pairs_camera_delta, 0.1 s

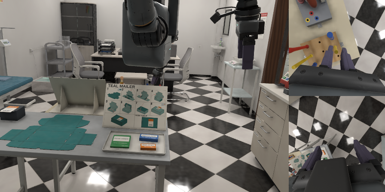R 310 -113 775, 13 89 43, -21 45 -87, 94. L 78 -116 2150, -33 84 44, 54 -22 81, 25. Base. Camera 681, 4 -96 -28

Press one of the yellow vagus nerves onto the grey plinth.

R: position x=+0 y=+0 z=+0 | L: position x=+0 y=+0 z=+0 rotation rx=+0.2 ry=+0.4 rz=-0.2 | base forward=+0 left=+0 turn_left=+0.0
